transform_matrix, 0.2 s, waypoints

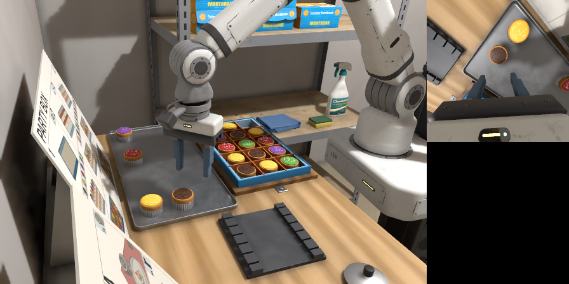R 618 96 854, -1 -1 -100, 78 -63 0, 53. Base. Camera 760 723 1250, -25 -85 -46, -96 27 2
matrix: 0.626 0.780 -0.008 0.618 0.780 -0.626 -0.008 0.096 -0.012 -0.001 -1.000 0.854; gripper: 0.053
base: 0.000 0.000 0.000

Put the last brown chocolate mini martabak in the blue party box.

matrix: 0.626 0.780 -0.003 0.644 0.780 -0.626 -0.004 0.120 -0.005 0.000 -1.000 0.848
